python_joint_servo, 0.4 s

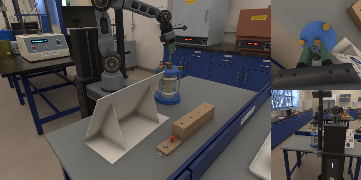R joints -55 -11 121 1 53 -1, 265 297 1159, 17 25 -95, 83 -56 -1, 24. Torso joints 539. Base. Camera 875 -553 1334, -68 62 -39, 68 74 -3
arm.servo_j([-0.962, -0.198, 2.113, 0.012, 0.918, -0.015])
arm.gripper.move(0.024)
torso.move(0.539)
base.move(0.000, 0.000, 0.000)

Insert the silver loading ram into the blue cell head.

arm.servo_j([-0.963, -0.158, 2.198, 0.011, 0.793, -0.014])
arm.gripper.move(0.016)
